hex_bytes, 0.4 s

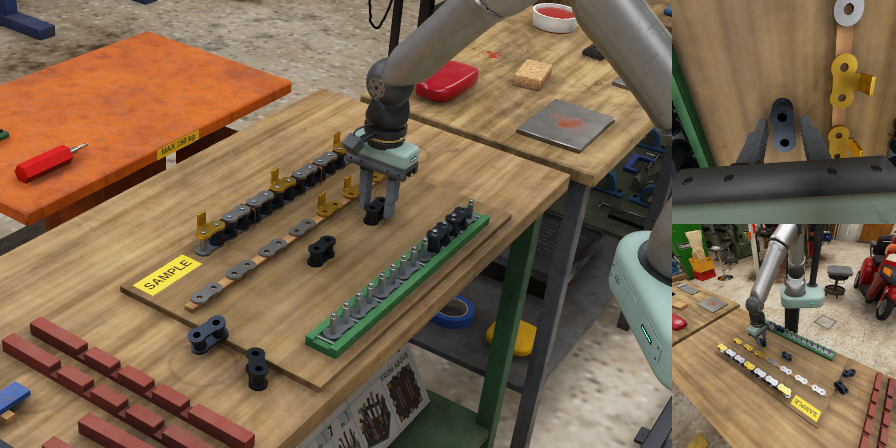R 136 850 1475, 0 100 0, -83 0 56, 37. Camera 887, 4 52 85, 100 -8 0

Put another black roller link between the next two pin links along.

7FD7FF7E7800800800FFF
